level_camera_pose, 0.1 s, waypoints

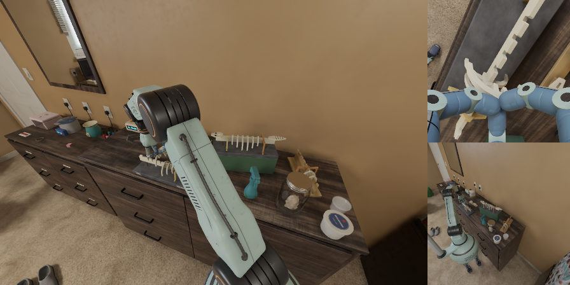R -273 504 604, 8 99 15, 34 -17 92, 2, tips 0 -7 129, 11 3 132, -9 3 132. Base. Head -64 36. Camera 1580, 0 59 81, 100 0 0
R432626401508599515534483592002t500500500i500500500m500500500 B500500500 E500500

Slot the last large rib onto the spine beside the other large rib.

R430632401507599515534483592000t500501499i491498494m510497493 E501501
